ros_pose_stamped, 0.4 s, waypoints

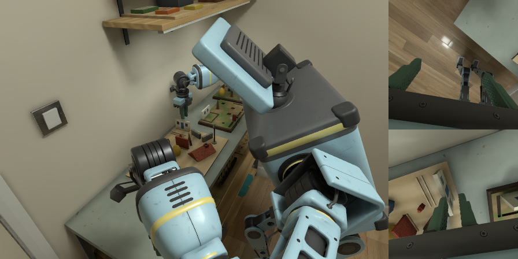R 472 -469 93, 0 -1 -100, -46 -89 1, 21. L 408 301 244, -1 0 -100, 0 -100 0, 110. Base. Camera 290 624 741, 10 -82 -56, -100 -9 -4
right_pose: {position: {x: 0.4720, y: -0.4691, z: 0.0934}, orientation: {x: 0.972, y: -0.235, z: -0.001, w: 0.003}}
right_gripper: {position: 0.0207}
left_pose: {position: {x: 0.4079, y: 0.3012, z: 0.2443}, orientation: {x: -1.000, y: -0.001, z: 0.003, w: 0.002}}
left_gripper: {position: 0.1100}
base: {forward: 0.0000, left: 0.0000, turn_left: 0.000}

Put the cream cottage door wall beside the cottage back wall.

right_pose: {position: {x: 0.4821, y: -0.4577, z: 0.0887}, orientation: {x: 0.980, y: -0.197, z: -0.001, w: 0.003}}
left_pose: {position: {x: 0.4080, y: 0.3012, z: 0.2443}, orientation: {x: -1.000, y: -0.001, z: 0.003, w: 0.002}}
base: {forward: -0.0001, left: 0.0001, turn_left: 0.000}
